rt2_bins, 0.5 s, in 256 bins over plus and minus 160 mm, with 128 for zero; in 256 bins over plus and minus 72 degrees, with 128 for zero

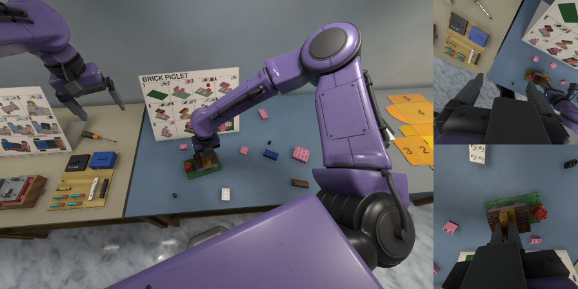R 441 -118 88, 0 0 -100, 8 100 0, 14. L 560 145 339, 0 0 -100, 0 -100 0, 94. Base. Camera 114 -27 694, 50 -21 -84, -38 -92 0

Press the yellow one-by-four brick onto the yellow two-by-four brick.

0 128 128 119 128 128 128 254 128 128 128 128 128 128 0 128 128 128
